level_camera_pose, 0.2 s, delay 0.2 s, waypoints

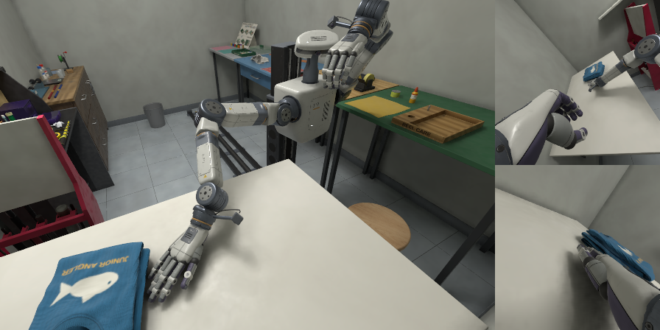R -178 600 330, -8 93 -36, -53 -34 -77, 30, tips 55 104 74, 27 143 97, 5 153 102, -17 142 101, -40 123 85. L 234 219 696, -17 97 -19, 68 25 69, 22, tips 15 -28 124, 21 -66 125, 4 -65 125, -13 -67 121, -28 -68 109. Base. Camera 1362, -3 58 81, 100 5 0
R456650332492593464447466423030t500500500i500500500m500500500r500500500l500500500 L558555424483597481568525569022t500500500i500500500m500500500r500500500l500500500 B500500500

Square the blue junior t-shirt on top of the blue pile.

R452650332492593464448466422028t500500499r499503494l500500501 L558555424484597480568525569023t500501500i500499500l500501500
